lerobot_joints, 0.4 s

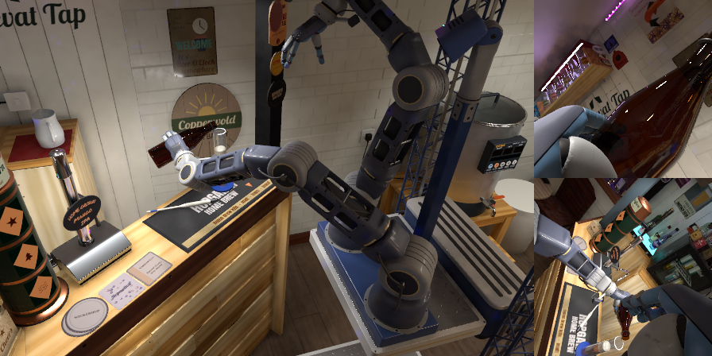R joints 41 -20 -25 82 25 99 -58, 321 -332 525, 0 0 -100, 100 0 0, 81, tips 13 -10 103, 18 89 104, 3 90 105, -11 90 102. L joints -45 54 -2 67 129 46 -119, 671 -495 215, 0 -82 -57, -38 52 -76, 60, tips 13 -4 104, 17 -82 106, 3 -70 106, -11 -73 102. Torso joints 721. Camera 720 682 949, -23 -77 -60, -96 27 2
{"right_j1.pos": 40.8, "right_j2.pos": -19.8, "right_j3.pos": -25.3, "right_j4.pos": 81.9, "right_j5.pos": 25.3, "right_j6.pos": 98.8, "right_j7.pos": -58.2, "right_grip.pos": 100, "right_thumb_x.pos": 12.5, "right_thumb_y.pos": -10.3, "right_thumb_z.pos": 103.3, "right_index_x.pos": 17.8, "right_index_y.pos": 89.0, "right_index_z.pos": 104.3, "right_middle_x.pos": 3.3, "right_middle_y.pos": 89.6, "right_middle_z.pos": 105.3, "right_ring_x.pos": -10.6, "right_ring_y.pos": 89.9, "right_ring_z.pos": 102.2, "left_j1.pos": -44.5, "left_j2.pos": 54.2, "left_j3.pos": -2.3, "left_j4.pos": 67.0, "left_j5.pos": 129.3, "left_j6.pos": 45.6, "left_j7.pos": -118.6, "left_grip.pos": 74, "left_thumb_x.pos": 12.6, "left_thumb_y.pos": -4.2, "left_thumb_z.pos": 104.1, "left_index_x.pos": 17.1, "left_index_y.pos": -82.3, "left_index_z.pos": 106.3, "left_middle_x.pos": 3.3, "left_middle_y.pos": -70.4, "left_middle_z.pos": 105.5, "left_ring_x.pos": -10.9, "left_ring_y.pos": -72.6, "left_ring_z.pos": 102.4, "t1.pos": 720.7}

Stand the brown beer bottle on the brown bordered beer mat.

{"right_j1.pos": 40.8, "right_j2.pos": -19.8, "right_j3.pos": -25.3, "right_j4.pos": 81.9, "right_j5.pos": 25.3, "right_j6.pos": 98.8, "right_j7.pos": -58.1, "right_grip.pos": 100, "right_thumb_x.pos": 12.5, "right_thumb_y.pos": -10.3, "right_thumb_z.pos": 103.3, "right_index_x.pos": 17.8, "right_index_y.pos": 89.0, "right_index_z.pos": 104.3, "right_middle_x.pos": 3.3, "right_middle_y.pos": 89.6, "right_middle_z.pos": 105.3, "right_ring_x.pos": -10.6, "right_ring_y.pos": 89.9, "right_ring_z.pos": 102.2, "left_j1.pos": -43.8, "left_j2.pos": 55.0, "left_j3.pos": -1.5, "left_j4.pos": 66.4, "left_j5.pos": 129.1, "left_j6.pos": 45.8, "left_j7.pos": -116.0, "left_grip.pos": 56, "left_thumb_x.pos": 15.4, "left_thumb_y.pos": -45.9, "left_thumb_z.pos": 94.1, "left_index_x.pos": 17.2, "left_index_y.pos": -63.1, "left_index_z.pos": 107.8, "left_middle_x.pos": 3.9, "left_middle_y.pos": -59.1, "left_middle_z.pos": 103.3, "left_ring_x.pos": -10.7, "left_ring_y.pos": -68.5, "left_ring_z.pos": 102.3, "t1.pos": 720.8}
